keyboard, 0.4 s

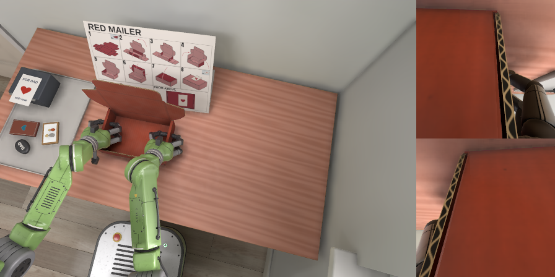R -136 965 296, 19 74 64, -97 5 24, 15, tips 18 -15 128, 18 16 127, -18 12 128, -18 -15 129. L -355 962 340, 13 75 65, -98 0 20, 6, tips 19 13 129, 18 -10 126, -18 -9 126, -18 12 131. Base. Camera 981, 1 96 29, 100 -1 0

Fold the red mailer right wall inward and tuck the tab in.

R> r3 w1 k1 e1 x15 index 0 3 4 L> d1 r1 k1 x3 index 0 -2 1 middle 0 -1 1
